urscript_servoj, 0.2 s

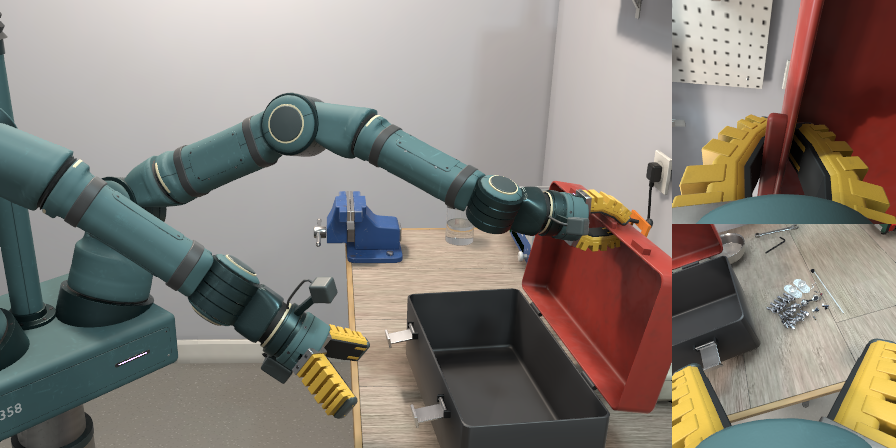R joints -18 46 7 93 43 -7 112, 686 114 231, 67 48 -56, 59 -81 0, 87. L joints 19 48 -2 56 65 -35 17, 771 592 321, 62 76 -21, -13 -17 -98, 9. Torso joints 177. Camera 1254 -494 764, -66 66 -37, 71 70 -1
servoj([-0.3161, 0.8108, 0.1239, 1.6176, 0.7496, -0.1213, 1.9542]) # right
rq_move(0) # right
servoj([0.3343, 0.8314, -0.0395, 0.9778, 1.1294, -0.6120, 0.3052]) # left
rq_move(227) # left
set_torso([0.177])

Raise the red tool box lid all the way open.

servoj([0.3402, 0.8519, -0.0387, 0.9442, 1.1401, -0.6029, 0.2890]) # left
rq_move(231) # left
